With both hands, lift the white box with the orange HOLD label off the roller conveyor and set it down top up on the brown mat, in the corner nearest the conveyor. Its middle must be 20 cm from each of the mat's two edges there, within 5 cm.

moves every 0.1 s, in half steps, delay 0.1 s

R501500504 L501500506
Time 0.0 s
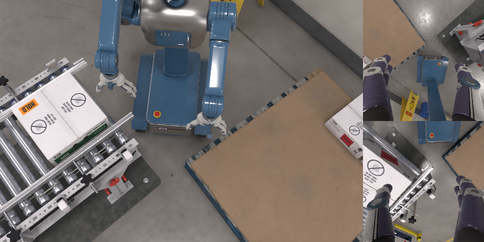C567 R449815416500600500600500493126t500425646i512574647m488574647e456731498 L541828382500600500400500507126t500575645i512426647m488426647e550744464

R501494504 L499494504
R501486504e493500454 L499484504e502518460
R501474504e493488454 L499472504e502504460
R501462504e493476454 L499462504e502492460
R499452504e493472456 L499452504e502488460
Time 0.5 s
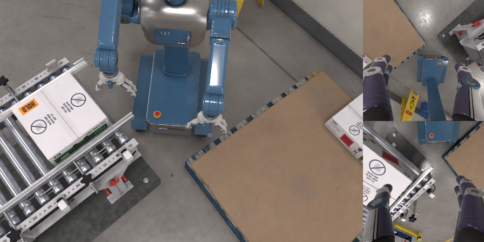C567 R449811416500600500600500493126t500425646i512574647m488574647e456726498 L541823382500600500400500507126t500575645i512426647m488426647e550739464

R499440504e492468459 L501442504e503484462
R501446504e493470456 L501448506e503486462
R501452504e494470454 L499454504e502488460
R501458504e494472452 L499458504e502490458
R500456502e492470452 L499456504e502488458
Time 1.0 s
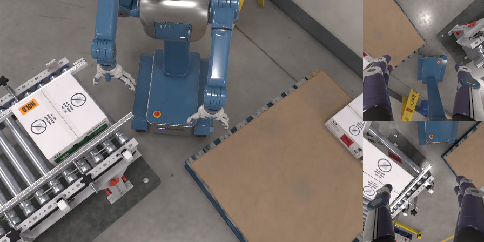C567 R449798416500600500600500493126t500425646i512574647m488574647e456715499 L541810382500600500400500507126t500575645i512426647m488426647e550728464

R501454504e494470452 L501454504e504488458
R501454504e494470452 L499454504e504488458
R501456504e492470452 L500456506e502488458
R501456504e492470452 L500456506e502488458
R499458504e492472452 L501458504e503490456
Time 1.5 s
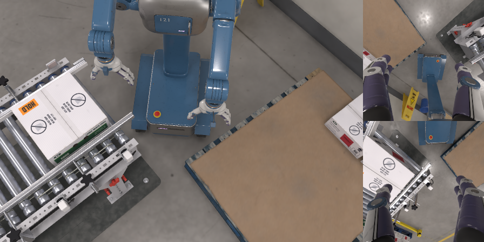C567 R449786416500600500600500493126t500425646i512574647m488574647e456703499 L541799382500600500400500507126t500575645i512426647m488426647e550716465

R499456504e492472452 L499456504e503490456
R501458504e493472450 L499458504e503492456
R501454504e494472452 L499456504e501490456
R501456504e493472450 L501456504e503490456
R501460504e493472448 L500460506e503490456
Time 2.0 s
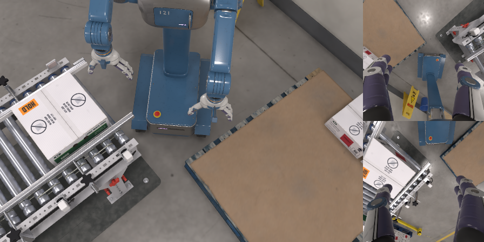C567 R449775416500600500600500493126t500425646i512574647m488574647e456692499 L541787382500600500400500507126t500575645i512426647m488426647e550705464

R501474504e493478446 L500474506e503498454
R501486504 L499486504
hold
hold
hold
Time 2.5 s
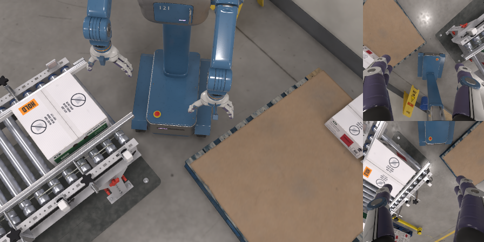C567 R449772416500600500600500493126t500425646i512574647m488574647e456687498 L541784382500600500400500507126t500575645i512426647m488426647e550700464

hold
R480502501500506500500t500503500i500497500m500497500 L493506512495506505500t500497500i500504500m500504500
R455510495500514500500t500512500i500488500m500488500 L484520518492512510500t500488500i500512500m500512500
R427520488500524500500 L471534526488518518500t500488500i500512500m500512500
R409528484498530500500t500510499i500489499m500489499 L462542530485522522500t500489500i500511500m500511500
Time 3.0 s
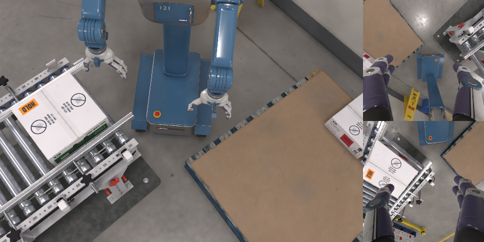C567 R441774414500600500599500483112t500435646i512564647m488564647e446688496 L538789384493600495401494515112t500566646i512436647m488436647e549698467

R401534484498532500500t500507499i500490499m500490499 L459548535483526523500t500493500i500511500m500511500
R403538485500532502500t500506500i500489500m500489500 L459548535481526523500t500494500i500511500m500511500
R403542483500532502500t500506500i500488500m500488500 L460548537482526525500t500495500i500511500m500511500
R405548485499530502500t500506500i500487500m500487500 L459548535482526525500t500494500i500511500m500511500
R408550486499528504500t500507500i500488500m500488500 L459548533484526525500t500493500i500511500m500511500
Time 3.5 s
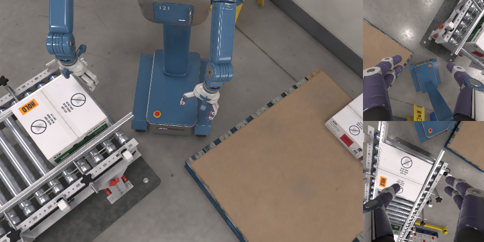C567 R416786409502600500590499457086t500444646i512548647m488548647e420697490 L527802392470594484410478539088t500556646i512451647m488451647e547697471

R408554488501528504500t500508500i500495500m500495500 L457550536484528525500t500492500i500511500m500511500
R411558490500528502500t500509500i500496500m500496500 L457550536484528525500t500491500i500512500m500512500
R415562489499526502500t500509500 L457550534482526525500t500491500i500512500m500512500
R417566490499524504500t500499500i500497500m500497500 L455550534482526527500t500491500i500512500m500512500
R420570494501522504500t500509500i500489499m500489499 L455550534484526525500t500491500i500512500m500512500
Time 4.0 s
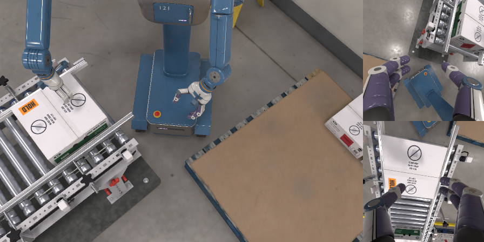C567 R396800404501600500579499439069t500455646i512541646m488541646e407707484 L517814398449584480426469560062t500545646i512466647m488466647e546700467

R424574494500520502500t500501500i500499500m500499500 L462542528487522520500t500489500i500513500m500513500
R428576494500518502500t500514498i500492499m500492499 L472530521489516515500t500488500i500507500m500507500
R433578494499514502500t500501500i500505501m500505501 L483514515494508510500t500488500i500506500m500506500
R437580497499512502500 Lt500487500i500504500m500504500
R442582498499510502500 L498498507499502502500t500496499i500504499m500504499
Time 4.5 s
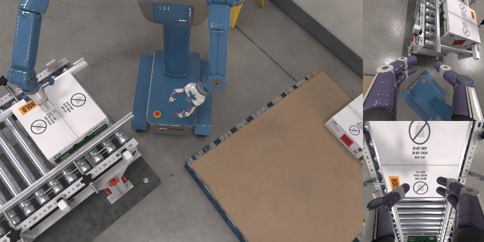C567 R376823400501600501568500427059t500461645i512537647m488537647e398725473 L510822403436574481439466572030t500527646i512480647m488480647e544707458

R448580499499508502500i500502500m500502500 Lt500488496i500511497m500511497
R456574499 L500498506t500495499i500503499m500503499
R465568501 Lt500486496i500509497m500509497
R476556504 Lt500500501i500495501m500495501
R485546506
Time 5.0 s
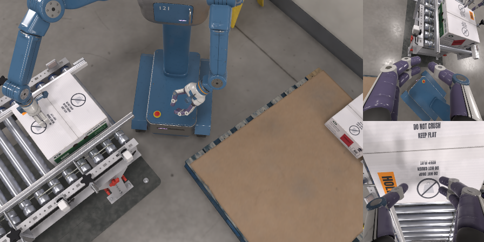C567 R365843398501600501565500424063t500459646i512539647m488539647e397741464 L510822403436574481440467573009t500514643i512488645m488488645e545707458

R489532507 Lt500505502i500494502m500494502
R494520510
R497510511 Lt500501501
hold
Ri500501500m500501500
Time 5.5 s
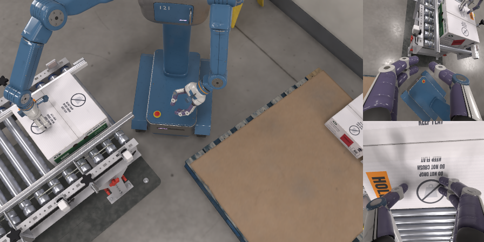C567 R364848398501600500566499425062t500459646i512539647m488539647e397745462 L510822403435574481440467573020t500519645i512482647m488482647e545707458

R497504511502502501500
hold
Ri500501500
hold
Rm500501501
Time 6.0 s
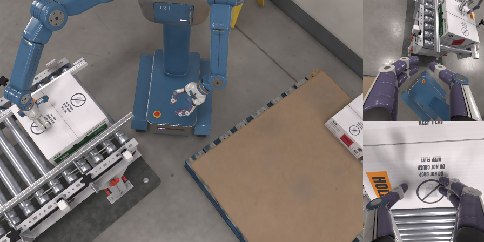C567 R364848397500600500566500425063t500459646i512539646m488539646e397745462 L510822403435574481440467573020t500519646i512482647m488482647e545707458

L495498503
Rm500502501 L491498506
Ri500502501
L495500505
hold
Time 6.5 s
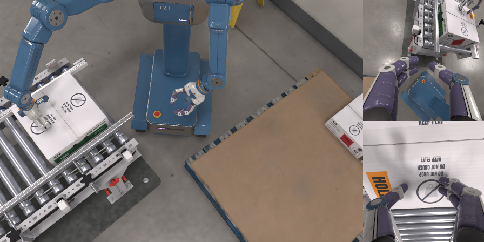C567 R364848397500600500566499425063t500459646i512540646m488539646e397745462 L510822404436574481440467573020t500519646i512482647m488482647e543707458

hold
R505506519 L491504506499502502500
R515508525 L486510510497504505500
R524508537 L484512510497506505500
R534508545 L484512510497506505500
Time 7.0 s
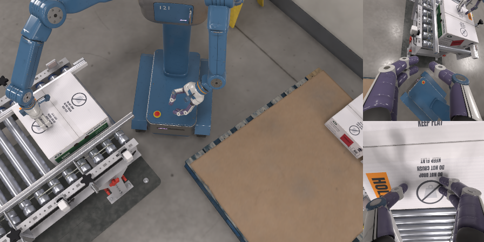C567 R367848400500600499566499424064t500459646i512540647m488540647e396742464 L508823404433572481443466575020t500519646i512482647m488482647e543708457

R542508553m500502500 L483514513496508507500
R550508559 L479518516494510510500
R551508561 L477522514492510510500
R550508559 L473522515492512510500
R545508557 L473524515492512510500
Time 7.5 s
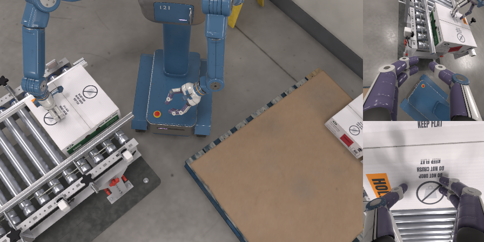C567 R380848411500600499566499424064t500458646i512539646m488540647e392733474 L503828407427566483452467581020t500519646i512482647m488482647e540714452

R538508552t500501500 L473522515492512510500
R533508547 L473524515493512512500
R527508543 L473524515493512512500
R520508536 L473524515493512512500
R512506530t500501500 L473522515492512510500
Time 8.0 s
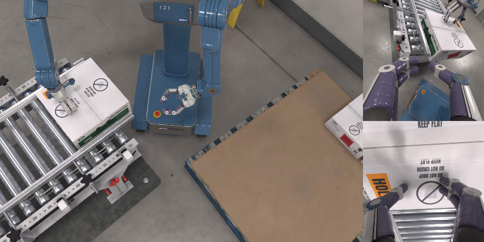C567 R389848419500600499565499424064t500459645i512540646m488541646e389731481 L497834411419557488464469588020t500519646i512482647m488482647e538723446

R503494522 L473522515492510510500
R496480517504502499500m500500501 L473524515492510510500
R484472518505508495500 L473522517493512512500
R477472524505516488500i500499500m500499500 L476520519493512512500
R468478529506524482500 L476522520493512512500
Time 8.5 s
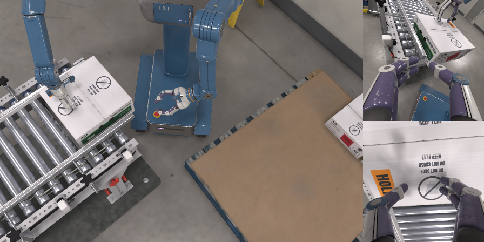C567 R388844421505600501561498421064t500460645i512541647m488541647e386731486 L490840414413548492476472593020t500519646i512482647m488482647e536733442

R462484530505528478500m500499499 L476522519492512510500
R458490529505530478500 L473522517492512510500
R458492529507530478500 L473522517492512510500
R460492531507530478500 L475520517493510512500
R462492530505530478500 L477520516493510512500
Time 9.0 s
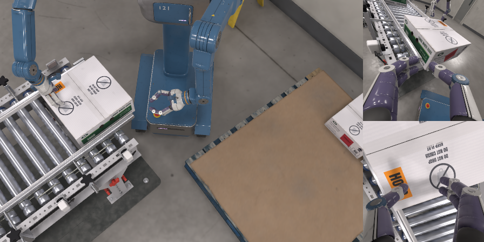C567 R378843424525597501538491408063t500460645i512541647m488540646e379740494 L484846417408540499489477597020t500519646i512482647m488482647e534743438

R461494533505530478500 L478522518492512510500
R460496531505528478500 L476522519492512510500
R460500531507530478500 L473522517493512512500
R464500530507530478500 L475522517492510510500
R464500530505530478500 L477522516492510510500
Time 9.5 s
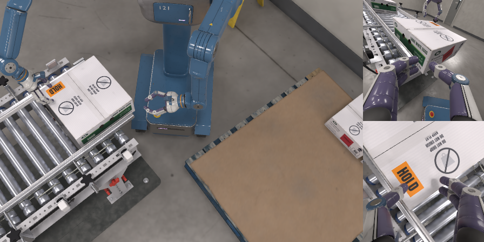C567 R368844428545589496510490401063t500460645i512541647m488540646e376747496 L478853421405531506501483599020t500519646i512482647m488482647e533754436

R464502530505530478500 L478520518492512510500
R464506530505530478500 L477518516492512510500
R468508527505528480500 L479518516492510510500
R471506524504524483500 L483514513494508510500
R478506520502522485500 L486510510496506507500
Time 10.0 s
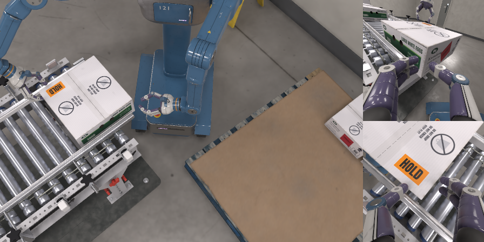C567 R360847432558580486486494401063t500460645i512541647m488540646e376754492 L473858424404524513511490599020t500519646i512482647m488482647e532762436

R486504518503518487500 L488510511495506505500
R492502517502512491500 L488508511497506505500
L492504508
R503494512
hold
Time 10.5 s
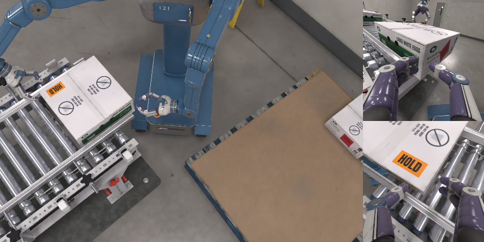C567 R356849433563575481475497403063t500460645i512541647m488540646e377762487 L470860425404520517515492599020t500519646i512482647m488482647e532768436

hold
hold
hold
R507490513 L501496504
R507490513500502500500
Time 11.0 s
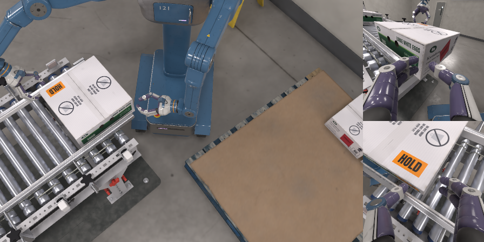C567 R356849434563575481475496403063t500460645i512541647m488540646e377761488 L470860425404520517515492599020t500519646i512482647m488482647e532768436

L501494506
hold
hold
R505502511 L493502504
R505512511 L487506505
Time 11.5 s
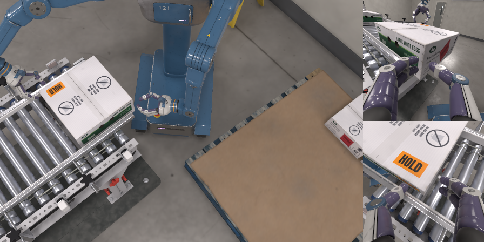C567 R356849434563575481475496403063t500460645i512541647m488540646e377762488 L470860425404520517515492599020t500519646i512482647m488482647e532768436

R507526513 L477512506
R509534512 L470512505
R511536512 L468512506
R513530511 L470510505
R521518509 L475506506
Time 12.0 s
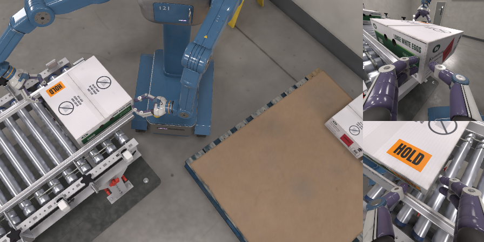C567 R357859435563575481475497403063t500460645i512541647m488540646e379769483 L463864425404520517516492598020t500519646i512482647m488482647e528773438

R524506506 L481504507
R522496507 L485500506
R519494510 L488500509
R519494510501500498500t500499500i500497499 L491498513
R522494513500498492500 L494498516t500499500m500497501
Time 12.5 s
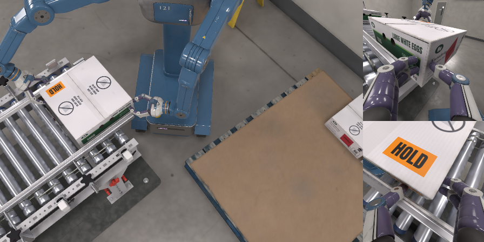C567 R361861435563575481474496403065t500459645i512544647m488540646e378766484 L461865425403520516515492599021t500520646i512481646m488484646e527774438

R529496515498498486500t500503500i500496500m500498500 L499498521i500503501
R534496520498496484500t500507500i500494500m500495500 L502498524498502500500m500499500
R539496523499496480500 L505498530t500497499i500502500m500503499
R545496522498494476500 L506496532t500494498i500504499m500505498
R547498521498494476500 L506496532
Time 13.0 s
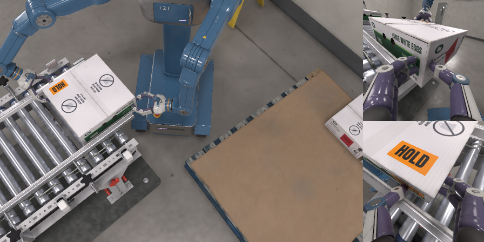C567 R366861439574565482477499403065t500460645i512547646m488537646e379772483 L465865429403520515514493599022t500519645i512479646m488482646e528773438

R549496523498494476500 L506496532
R551496522498494476500 L506496532m500505499
R553498522500494475500 L506494532
R548498519500494477500 L501494529
R546496517499494480500 L498494525
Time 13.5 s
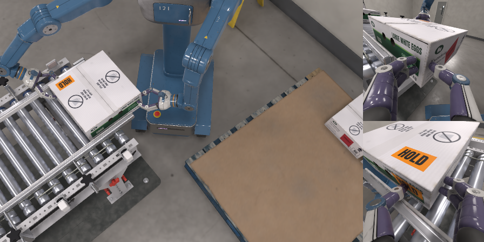C567 R372861444586549484481501402067t500459645i512547646m488540646e381782482 L471865435403521515514493599022t500519644i512478646m488482646e530772437

R543496514500494484500 L493494520
R538496511501494487500 L490492517
L485492514
R530494505
hold
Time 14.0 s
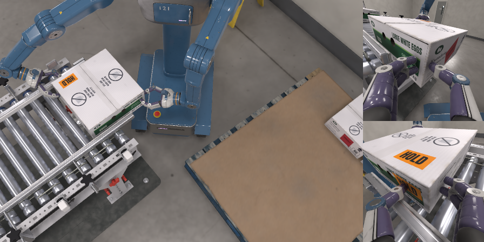C567 R375862446589543485483501401068t500459645i512547645m488541646e382787482 L473865436403521515514493599022t500519644i512478646m488482646e531772436

hold
Lt500493501i500510501m500510501
Lt500481496i500516497m500518493
hold
hold
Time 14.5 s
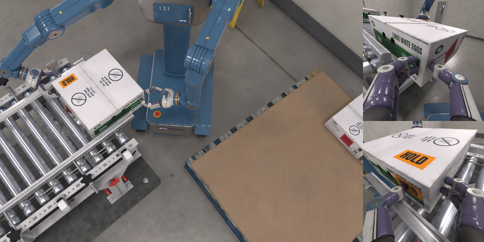C567 R375862446589543485483501401068t500459645i512548645m488541646e382787482 L473865436403521515514493599020t500518646i512479647m488483647e531772436

hold
hold
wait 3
Rt500518500i500484501m500485501
Rt500519500m500486501
hold
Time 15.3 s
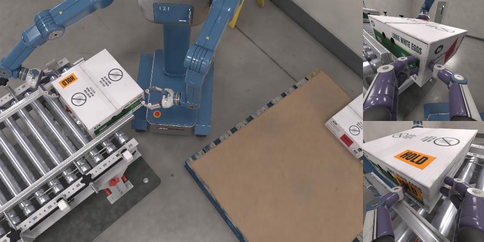C567 R375861446589543486484501401068t500459645i512548645m488541646e382787482 L473865436403521515514493599019t500518646i512479647m488484645e531772436

hold
hold
hold
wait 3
R533496500 L476492510
R535496499 L474492511
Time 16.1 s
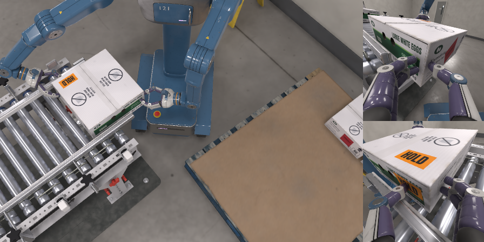C567 R374861446589543486484501401067t500461647i512548646m488542647e382786482 L473865436403521515514493599019t500517646i512479647m488484645e531772436

hold
R535496499 L472492511
hold
hold
hold
R535490499 L474488511
